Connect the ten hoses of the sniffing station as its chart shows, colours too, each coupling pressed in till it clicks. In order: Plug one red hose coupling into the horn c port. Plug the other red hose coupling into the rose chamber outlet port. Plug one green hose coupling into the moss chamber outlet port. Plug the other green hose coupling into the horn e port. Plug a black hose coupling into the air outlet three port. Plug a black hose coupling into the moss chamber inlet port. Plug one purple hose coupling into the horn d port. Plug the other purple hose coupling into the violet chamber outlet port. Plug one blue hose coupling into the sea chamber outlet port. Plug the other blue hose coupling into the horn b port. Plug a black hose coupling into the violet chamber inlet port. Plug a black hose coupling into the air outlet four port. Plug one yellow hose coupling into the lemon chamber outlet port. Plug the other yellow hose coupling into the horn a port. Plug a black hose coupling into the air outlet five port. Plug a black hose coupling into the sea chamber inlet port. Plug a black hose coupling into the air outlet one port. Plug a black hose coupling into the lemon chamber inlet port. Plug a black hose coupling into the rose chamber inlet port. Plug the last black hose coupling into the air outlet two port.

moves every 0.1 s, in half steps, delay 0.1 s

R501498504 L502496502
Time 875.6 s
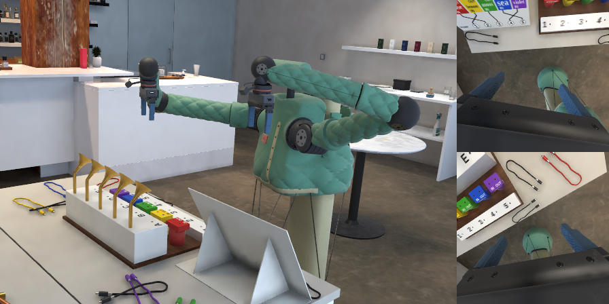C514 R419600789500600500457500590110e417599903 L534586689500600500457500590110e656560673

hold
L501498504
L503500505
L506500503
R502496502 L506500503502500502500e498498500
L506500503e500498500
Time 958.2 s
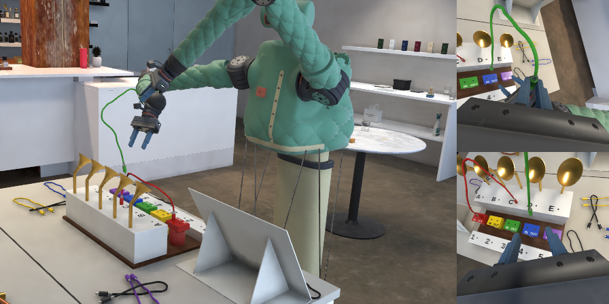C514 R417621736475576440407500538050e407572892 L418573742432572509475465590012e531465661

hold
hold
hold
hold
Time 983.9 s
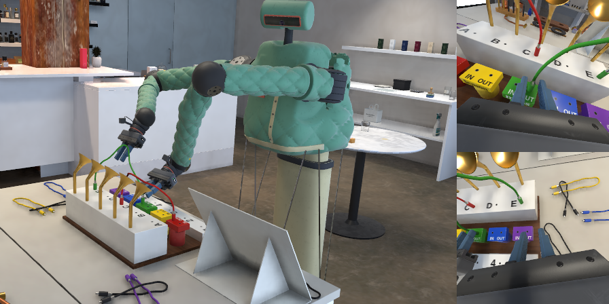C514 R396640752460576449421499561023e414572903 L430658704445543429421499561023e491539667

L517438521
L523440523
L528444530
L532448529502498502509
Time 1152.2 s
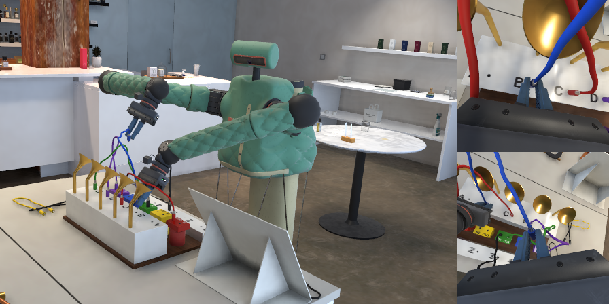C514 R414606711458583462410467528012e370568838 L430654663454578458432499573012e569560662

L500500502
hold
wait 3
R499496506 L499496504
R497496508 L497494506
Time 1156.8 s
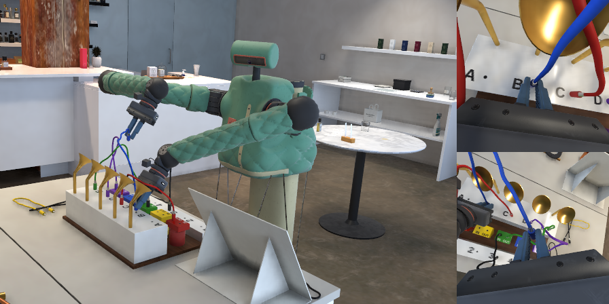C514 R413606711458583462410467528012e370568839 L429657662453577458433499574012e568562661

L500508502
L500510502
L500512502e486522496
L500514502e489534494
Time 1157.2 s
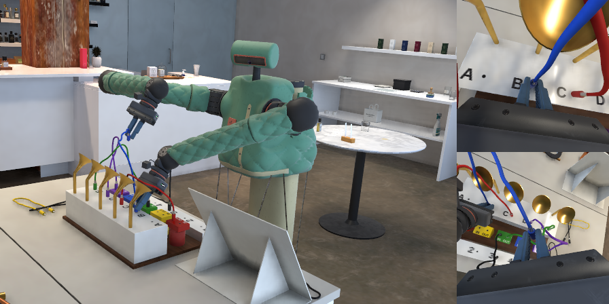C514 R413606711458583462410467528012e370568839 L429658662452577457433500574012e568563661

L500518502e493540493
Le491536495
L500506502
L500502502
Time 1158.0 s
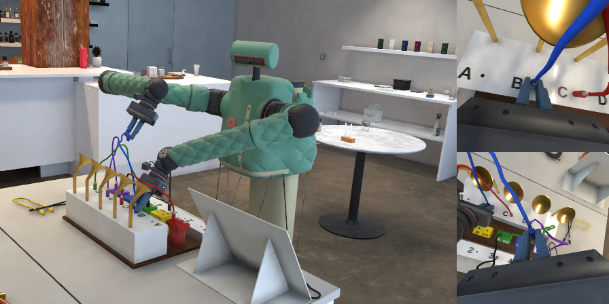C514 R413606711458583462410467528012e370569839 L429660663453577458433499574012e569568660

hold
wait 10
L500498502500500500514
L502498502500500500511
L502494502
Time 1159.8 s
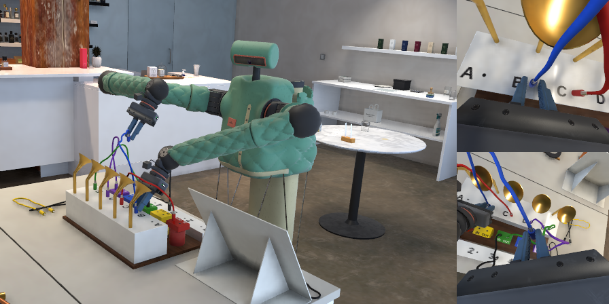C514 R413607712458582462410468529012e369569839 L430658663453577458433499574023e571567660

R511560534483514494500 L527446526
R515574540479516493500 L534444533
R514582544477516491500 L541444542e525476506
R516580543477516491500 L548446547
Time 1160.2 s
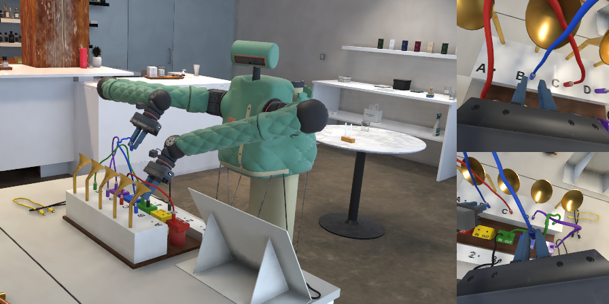C514 R416619718457579457412475541012e366578844 L435648668452577458433499574023e577563661

R514582544477516491500 L554444550
R516580543477516491500 L556444550
R511580534479514491500 L558438548
R503578523481512491500 L558430546e543474512
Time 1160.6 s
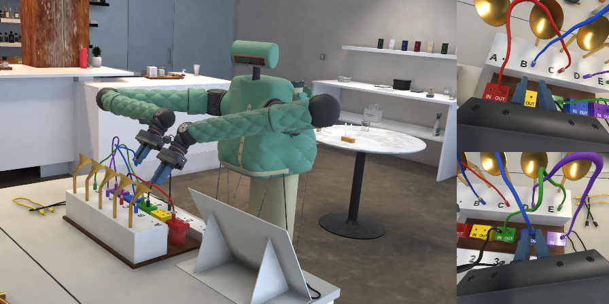C514 R419636726457574449416488554012e363593852 L446637678452577458433499574023e587559662

R491570507485510492500 L559420543
R485560494489508494500 L561412541
R479550479 L560412537
R476542472 L556416534e548480517
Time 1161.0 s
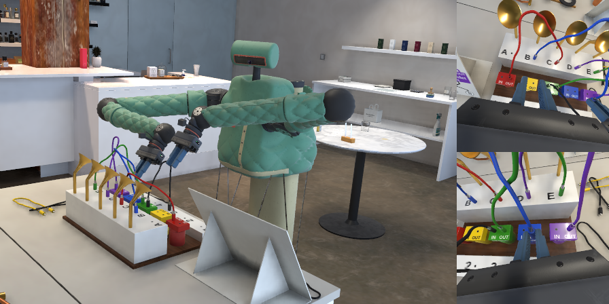C514 R418651728457571444421499561012e363606856 L458621686452577458433499574023e600554665

R477530475 L546430529e536480515
R483522479498500500500 L539438526
R489512488 L528456520
R493508495 L516472512
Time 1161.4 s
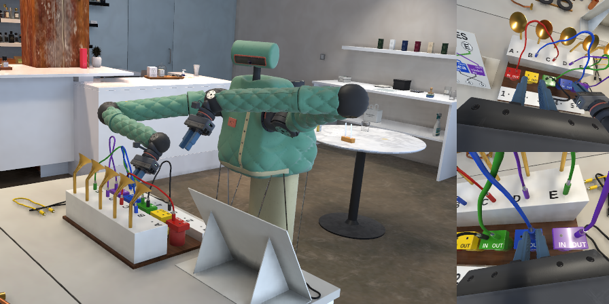C514 R413658722456570444421500561012e364610855 L468607692452577458433499574023e611551669

R496504499 L507486507
hold
hold
hold
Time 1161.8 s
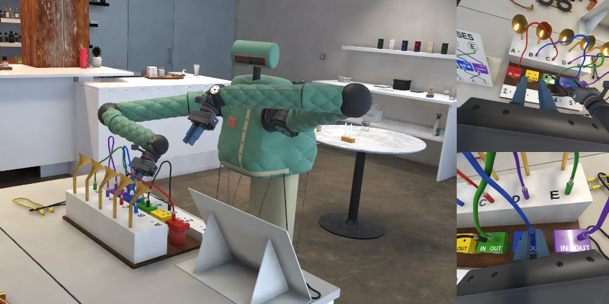C514 R412660721456570444421500561012e364611855 L470604693452577458433499574023e613550669

R500496502
hold
hold
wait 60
R502500502
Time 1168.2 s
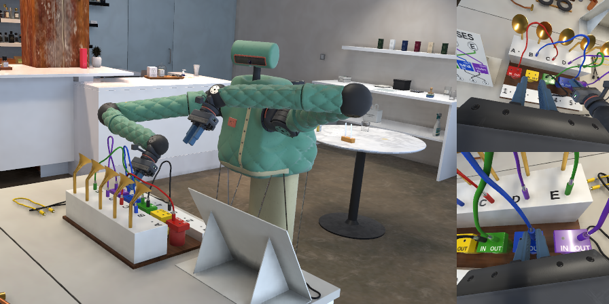C514 R412660721456570444421500561012e364611855 L470604693452577458433499574023e613550669

R501504504
R501506504
R501508504
R501508504
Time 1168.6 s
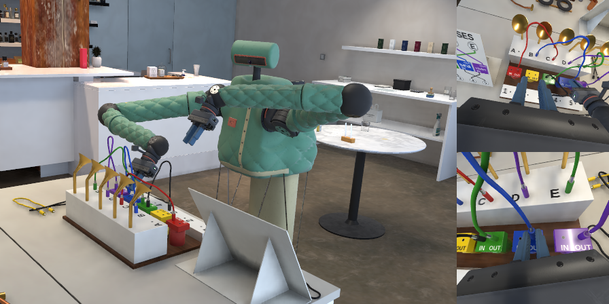C514 R413661721456570444421500561012e364611855 L470604693452577458433499574023e613550669

R501508504
R502508502
R502508502
R500508502
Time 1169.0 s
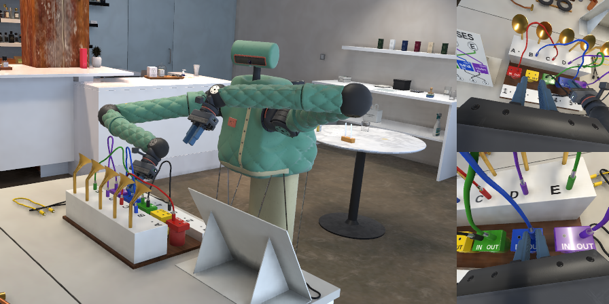C514 R413664721456570444421500561012e364612855 L470604693452577458433499574023e613550669

R500510502
R500514502502500498500
R500520502
R500524502
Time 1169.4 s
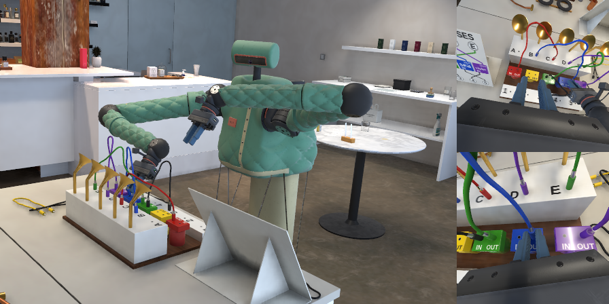C514 R413664721456569443421500561012e365613855 L471604693452577458433499574023e613550669

R500498502500500500500
R501498504503500496500
hold
R501498504502500498500
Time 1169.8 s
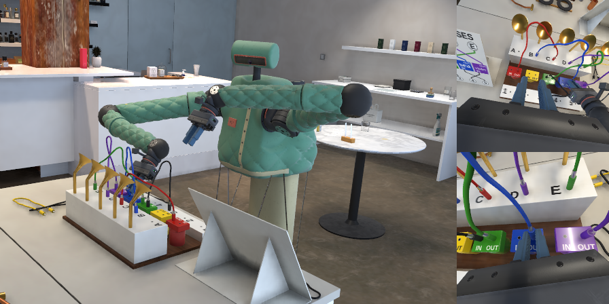C514 R413664721456570443421500561012e365613855 L470604693453577458433499574023e613550669

hold
hold
hold
R499498504
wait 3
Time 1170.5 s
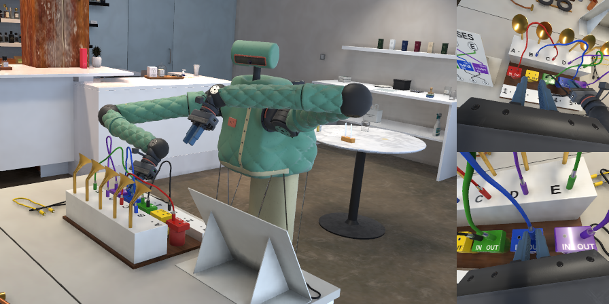C514 R413664721456570444421500561012e364613855 L470604693452577458433499574023e613550669

R501500504502500498500
R501502504
hold
R499504504500500500500
hold
R501502504
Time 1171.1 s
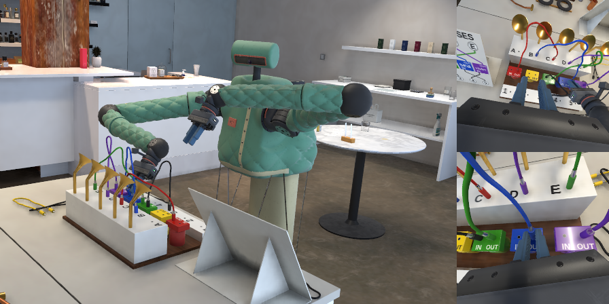C514 R413664721456570444421500561012e364613855 L470604693452577458433499574023e613550669

R502502502
R500504502
R498504502
R497502504
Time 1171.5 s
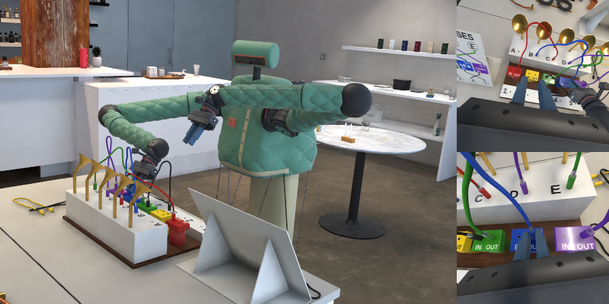C514 R413664721456570444421500561012e364613855 L470604693452577458433499574023e613550669

R499502504
hold
R499504506
R501504504
R504502503
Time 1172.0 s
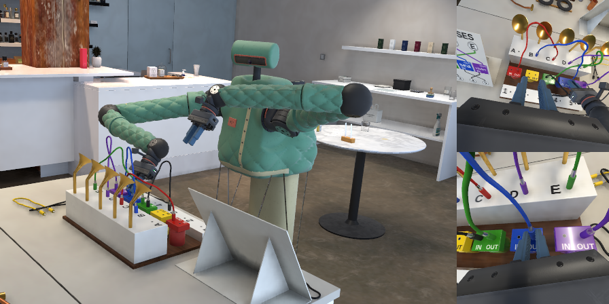C514 R413664721457570443421500561012e364613855 L470604693452577458433499574023e613550669

hold
R502504502
R502504500
R502502498
R500502498
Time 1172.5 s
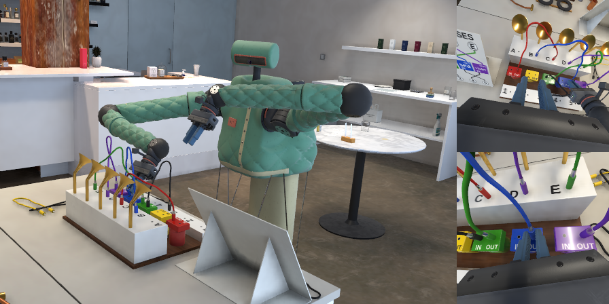C514 R413664721456570444421500561012e365613855 L470604693452577458433499574023e613550669

R498502498
R496502499
R496502499
R496502501
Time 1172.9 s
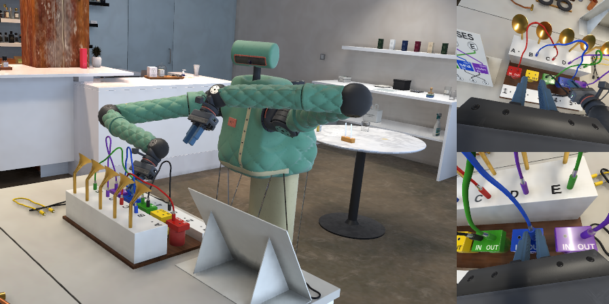C514 R413664721456571444421500561012e365613854 L470604693452577458433499574023e613550669

R495502503
R497504504
hold
R499506504
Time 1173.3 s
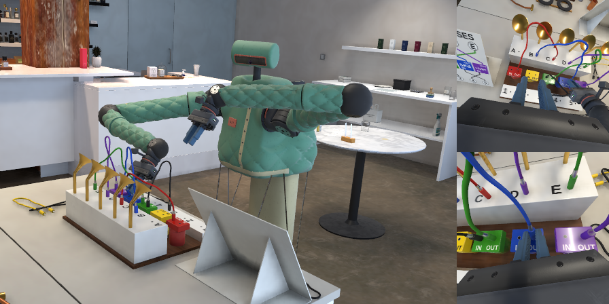C514 R413664721457570444421500561012e364613855 L471604693452577458433499574023e613550669

hold
R499504504
R497504506
R497504510
R496502512
R499502510
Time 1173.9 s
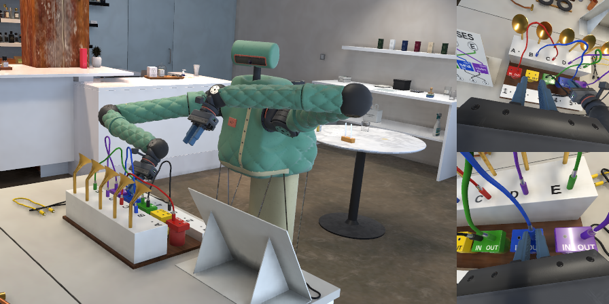C514 R412664721457570443421500561012e364613855 L470604693452577458433499574023e613550669

R501504506
R503504505
R506502503
R508502503
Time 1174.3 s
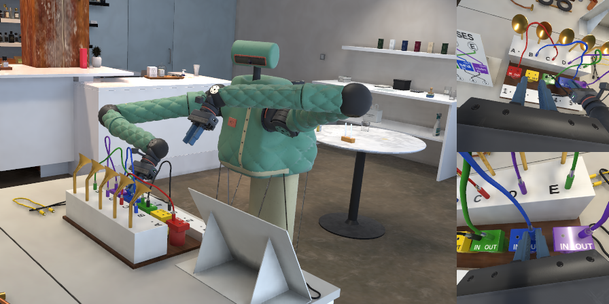C514 R412664722456570443421500561012e364613856 L470604693452577458433499574023e613550669

R510504501
R510502501
R508502499
R505502497
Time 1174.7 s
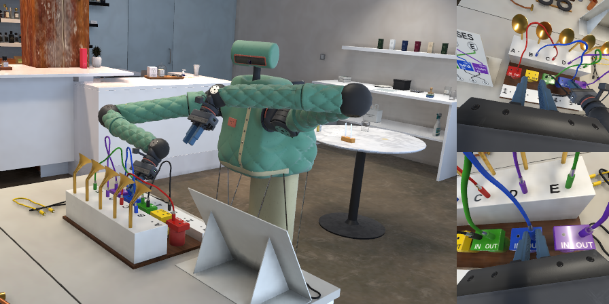C514 R413664722456570444421499561012e365613855 L470604693452577458433499574023e613550669

R503502496
R501502496
R499504496
R496502497
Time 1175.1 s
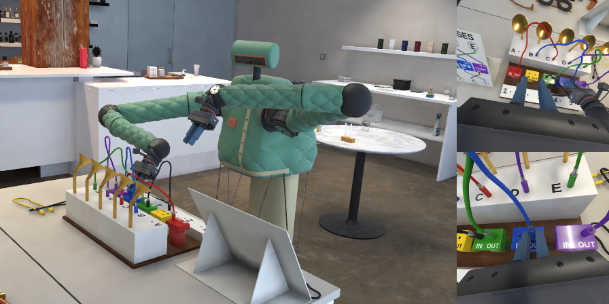C514 R414664721456570444421499561012e365613854 L470604693452577458433499574023e613550669

R496502497
R498502502
R499502504500502500500
R499504504
